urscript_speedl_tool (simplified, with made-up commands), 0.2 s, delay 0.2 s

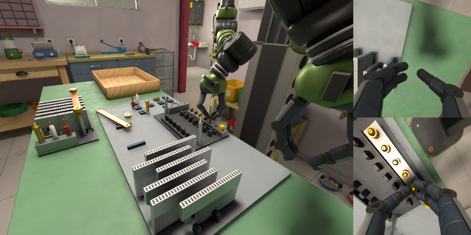R 130 274 535, 3 100 0, 100 -3 4, 4, tips 0 -10 145, 12 10 147, -12 11 146. L 205 170 201, 0 100 0, 66 0 -75, 16, tips 0 17 145, 12 -16 146, -12 -16 146. Base. Camera 348, 1 47 88, 100 -2 0

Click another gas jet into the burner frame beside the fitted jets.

right: speedl(in_tool([-0.001, -0.001, 0.020, -0.02, 0.00, 0.00]), a=5)
right: rq_move(255)
right: set_thumb([0.000, 0.000, 0.000])
right: set_index([0.000, 0.000, 0.000])
right: set_middle([0.000, 0.000, 0.000])
left: speedl(in_tool([0.000, 0.000, 0.000, 0.00, 0.00, 0.00]), a=5)
left: rq_move(222)
left: set_thumb([0.000, 0.000, 0.000])
left: set_index([0.000, 0.000, 0.000])
left: set_middle([0.000, 0.000, 0.000])
set_base([0.000, 0.000, 0.00])
